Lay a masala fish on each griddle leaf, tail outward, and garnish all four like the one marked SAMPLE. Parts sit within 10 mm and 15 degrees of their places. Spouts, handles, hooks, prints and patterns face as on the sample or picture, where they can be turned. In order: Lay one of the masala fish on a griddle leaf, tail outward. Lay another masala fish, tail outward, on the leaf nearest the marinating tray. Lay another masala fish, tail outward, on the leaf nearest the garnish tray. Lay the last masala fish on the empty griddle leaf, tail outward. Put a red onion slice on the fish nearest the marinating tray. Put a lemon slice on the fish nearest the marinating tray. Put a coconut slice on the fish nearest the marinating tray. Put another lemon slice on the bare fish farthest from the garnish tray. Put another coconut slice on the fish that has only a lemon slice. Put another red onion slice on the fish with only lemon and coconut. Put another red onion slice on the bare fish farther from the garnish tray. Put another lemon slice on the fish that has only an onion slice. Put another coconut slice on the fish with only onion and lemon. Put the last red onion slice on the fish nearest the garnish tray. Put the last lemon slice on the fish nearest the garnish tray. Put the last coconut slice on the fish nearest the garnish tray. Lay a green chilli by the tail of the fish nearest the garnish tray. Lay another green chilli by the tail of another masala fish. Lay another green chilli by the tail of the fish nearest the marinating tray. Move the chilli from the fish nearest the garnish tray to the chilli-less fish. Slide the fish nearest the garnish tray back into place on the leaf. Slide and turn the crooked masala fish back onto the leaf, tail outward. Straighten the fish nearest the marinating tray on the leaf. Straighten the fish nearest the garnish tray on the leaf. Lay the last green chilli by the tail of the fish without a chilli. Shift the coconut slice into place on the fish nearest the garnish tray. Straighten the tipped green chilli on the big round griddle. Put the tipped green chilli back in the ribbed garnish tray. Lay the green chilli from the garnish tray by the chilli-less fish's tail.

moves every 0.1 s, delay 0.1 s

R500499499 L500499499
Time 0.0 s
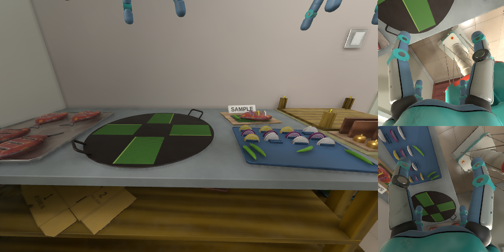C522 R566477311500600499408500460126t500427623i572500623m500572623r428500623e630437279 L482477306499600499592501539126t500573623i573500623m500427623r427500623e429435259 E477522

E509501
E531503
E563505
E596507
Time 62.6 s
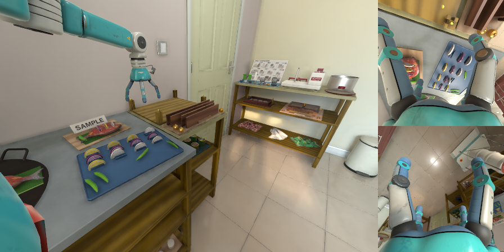C527 R610476205500600499423500564126t500427623i572500623m500572623r428500623e612443134 L451542402500600500595500532123t500568623i596500608m500431623r404500609e420474335 E540527

B515492518
B506492522
L496497498 B504493524
R499498499 B508494532
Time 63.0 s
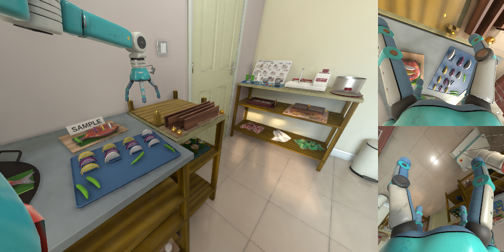C527 R609475205500600499423500564126t500427623i572500623m500572623r428500623e614443136 L451542402500600500595500532123t500568623i596500608m500431623r404500609e422475337 E540527

B514495548
R502500504 L501501502 B518495565
L498500501 B520496580
B522499586
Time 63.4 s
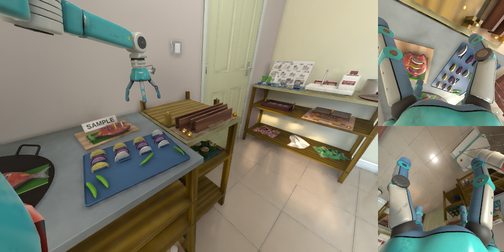C527 R610476206500600499423500564126t500427623i572500623m500572623r428500623e614443137 L450542403500600500595500532123t500568623i596500608m500431623r404500609e422475337 E540527

R499499500 L499499499 B523501582
B522503574
B519505563
B515507544
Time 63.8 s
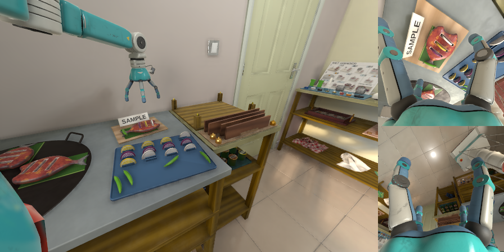C527 R610476206500600499423500564126t500427623i572500623m500572623r428500623e610443132 L450542402500600500595500532123t500568623i596500608m500431623r404500609e424474338 E540527

R499498498 L501498500 B510509519
L503498500
R498498496
hold
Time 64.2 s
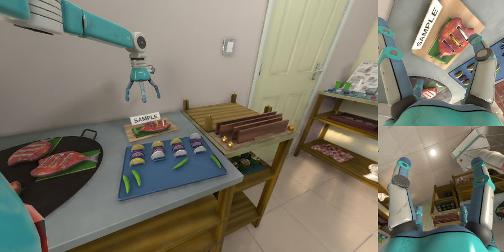C527 R610476206499600499423500564126t500427623i572500623m500572623r428500623e614443137 L451542402500600500595500532123t500568623i596500608m500431623r404500609e421474336 E540527

R498498498
L500500500
hold
hold
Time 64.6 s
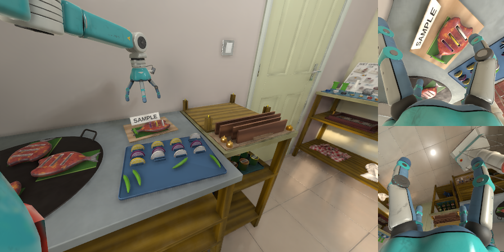C527 R610475205500600499423500564126t500427623i572500623m500572623r428500623e613443136 L451542403500600500595500532123t500568623i596500608m500431623r404500609e422475337 E540527

R499499499 L499498499
hold
hold
B500500500
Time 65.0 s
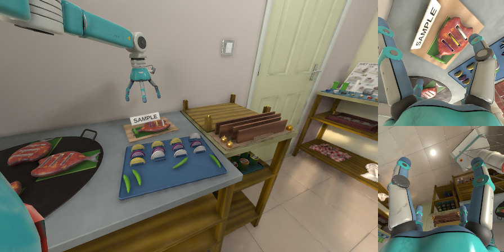C527 R610475205500600499423500564126t500427623i572500623m500572623r428500623e613443136 L451542403500600500595500532123t500568623i596500608m500431623r404500609e422475337 E540527

Le498506498
Le499511500
L501500500e500513499
R501499501 Le500513498
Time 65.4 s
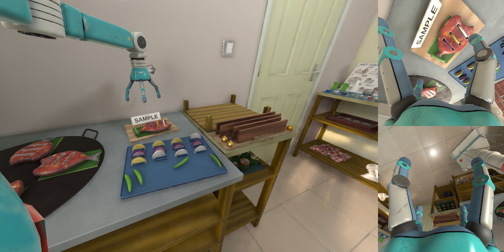C527 R610475205500600499423500564126t500427623i572500623m500572623r428500623e614443137 L451541403500600500595500532123t500568623i596500608m500431623r404500609e422477337 E540527

Le501513499
Le501514498
Le502513499
Le503511500
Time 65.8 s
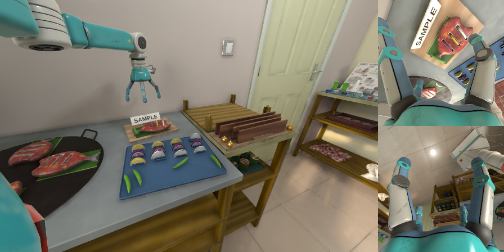C527 R610476205500600499423500564126t500427623i572500623m500572623r428500623e614443136 L451542403500600500595500532123t500568623i596500608m500431623r404500609e422484336 E540527

Le503512499
L500499499e504515498
Le503510499
hold
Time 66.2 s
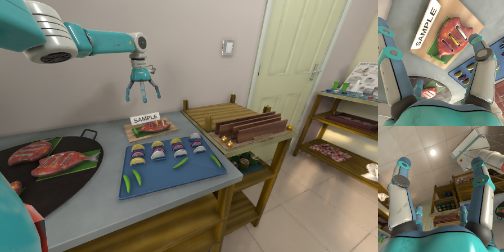C527 R610475205500600499423500564126t500427623i572500623m500572623r428500623e613443136 L451542403500600500595500532123t500568623i596500608m500431623r404500609e424489336 E540527

hold
L501502490t500499500m500501500
L501506480t500490500m500510500
L501510472t500489500m500511500
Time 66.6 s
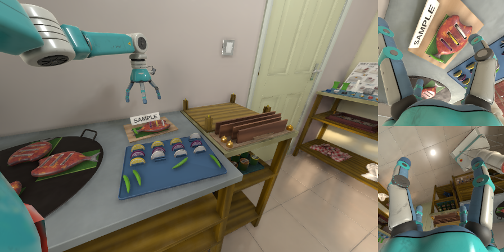C527 R610475205500600499423500564126t500427623i572500623m500572623r428500623e613443136 L452543398500600500595500532118t500565624i596500608m500434624r404500609e418491334 E540527

L502512467t500490500m500511500
L503512466499500500500t500494500m500511500
L503512466t500495500m500511500
L504513465t500496500m500511500
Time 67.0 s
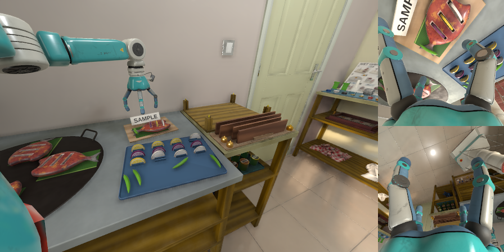C527 R610475205500600499423500564126t500427623i572500623m500572623r428500623e613443136 L453549384500600500595500532093t500555624i596500608m500448624r404500609e407494328 E540527

L503513467500499500500t500494500m500511500
L502510473500491500500t500493500m500511500e486508489
L501507479500482500500t500492500m500512500e491509491
L501506483500478500500t500492500m500512500
